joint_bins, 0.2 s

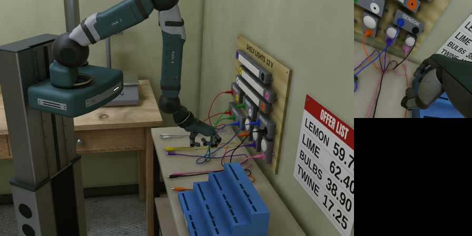R joints -29 53 129 -45 18, 443 243 150, 1 22 -97, 97 25 7, 21, tips 17 22 106, 17 72 108, 7 44 74. Torso joints 901. Base. Camera 879 -1002 854, -37 83 -41, 91 41 2

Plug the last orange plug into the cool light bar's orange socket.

130 136 136 105 77 56 128 128 128 128 128 128 128 128 128 128 128 128 128
